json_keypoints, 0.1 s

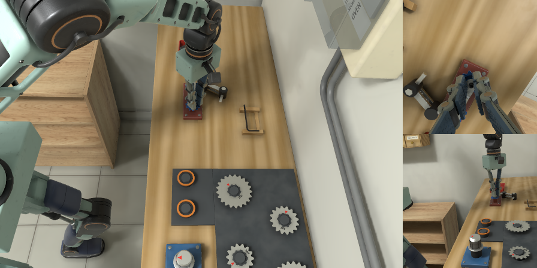R 475 305 68, 0 0 -100, -75 -66 0, 13. Base. Camera 440 -264 769, 6 55 -84, 100 -2 6
{"arm": {"points": [474.8, 305.1, 188.1, 487.2, 315.4, 68.0, 462.5, 293.7, 68.1]}, "base": [0.0, 0.0, 0.000]}

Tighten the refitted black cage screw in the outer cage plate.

{"arm": {"points": [476.4, 307.3, 187.1, 484.3, 321.3, 67.0, 468.8, 292.3, 67.1]}, "base": [-0.1, -0.1, 0.000]}
